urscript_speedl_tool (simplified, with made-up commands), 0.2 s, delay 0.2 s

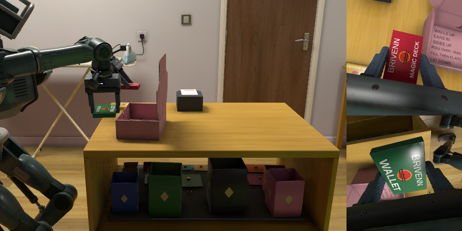R -226 338 1174, -1 97 23, -100 1 -8, 72. L -197 338 1581, 63 77 -3, -7 1 -100, 56. Base. Camera 483, 0 29 96, 100 0 0

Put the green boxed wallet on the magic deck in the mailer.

right: speedl(in_tool([0.000, 0.000, 0.000, 0.00, 0.00, 0.00]), a=5)
right: rq_move(97)
left: speedl(in_tool([0.039, 0.143, 0.064, 0.00, 0.00, 0.00]), a=5)
left: rq_move(133)
set_base([0.000, 0.000, 0.00])
